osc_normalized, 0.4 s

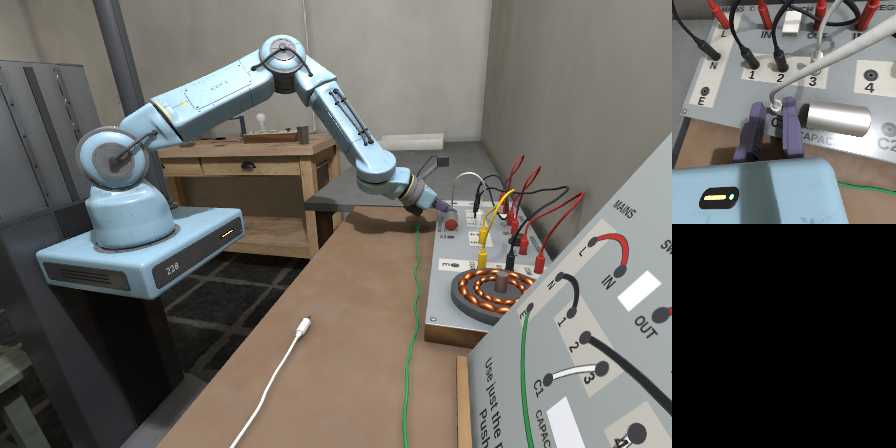R 702 254 51, 81 27 -52, 32 -95 1, 21. Base. Camera 693 -494 304, -31 88 -35, 95 31 -7

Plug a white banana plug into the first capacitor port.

[-0.116, -0.046, 0.093, 0.022, 0.018, -0.043, 0.42, 0.000, 0.000, 0.000]
